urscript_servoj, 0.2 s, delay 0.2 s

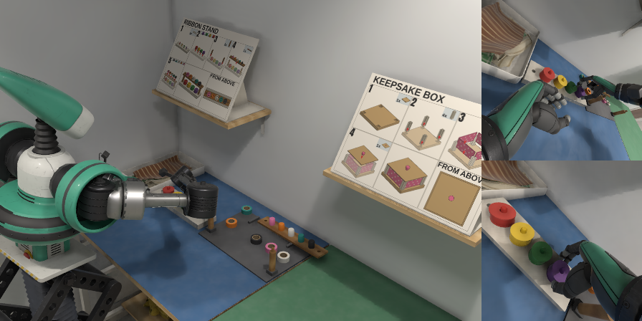R joints 84 35 -99 94 42 -55 71, 569 -68 48, -1 3 -100, 99 13 0, 40, tips 15 18 124, 24 73 125, 6 74 126, -10 43 56, -22 41 51. L joints 0 13 5 108 74 -63 29, 460 106 90, -6 -97 -24, -96 -1 26, 22, tips 15 -28 124, 21 -66 126, 4 -66 125, -13 -66 122, -27 -68 109. Torso joints 243. Base. Camera -641 -1279 1165, 68 56 -47, 64 -77 1
servoj([1.4657, 0.6122, -1.7308, 1.6424, 0.7415, -0.9619, 1.2330]) # right
rq_move(148) # right
set_thumb([0.015, 0.018, 0.124]) # right
set_index([0.024, 0.073, 0.125]) # right
set_middle([0.006, 0.074, 0.126]) # right
set_ring([-0.010, 0.043, 0.056]) # right
set_little([-0.022, 0.041, 0.051]) # right
servoj([-0.0004, 0.2258, 0.0802, 1.8821, 1.2831, -1.1038, 0.5041]) # left
rq_move(196) # left
set_thumb([0.015, -0.028, 0.124]) # left
set_index([0.021, -0.066, 0.126]) # left
set_middle([0.004, -0.066, 0.125]) # left
set_ring([-0.013, -0.066, 0.122]) # left
set_little([-0.027, -0.068, 0.109]) # left
set_torso([0.243])
set_base([0.000, 0.000, 0.0000])

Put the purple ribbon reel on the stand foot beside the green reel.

servoj([1.4625, 0.6167, -1.7313, 1.6471, 0.7363, -0.9610, 1.2356]) # right
rq_move(188) # right
set_thumb([0.015, 0.027, 0.123]) # right
set_index([0.023, 0.069, 0.125]) # right
set_middle([0.006, 0.069, 0.125]) # right
set_ring([-0.011, 0.044, 0.055]) # right
set_little([-0.021, 0.041, 0.051]) # right
servoj([-0.0008, 0.2256, 0.0801, 1.8830, 1.2826, -1.1037, 0.5047]) # left
set_index([0.021, -0.065, 0.125]) # left
set_base([0.000, 0.000, -0.0002])
